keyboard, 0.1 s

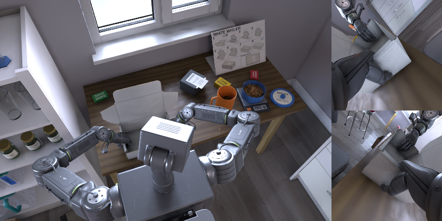R -7 1238 707, -2 100 3, -97 -1 -25, 11, tips 13 29 103, 17 51 104, 4 54 104, -10 55 102, -25 56 92. L -257 1236 634, -1 100 1, -96 0 -28, 4, tips 13 -32 102, 18 -48 104, 3 -49 103, -11 -50 101, -23 -51 91. Base. Camera 1261, -3 82 57, 100 3 0

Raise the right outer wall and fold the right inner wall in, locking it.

R> x1 L> x4
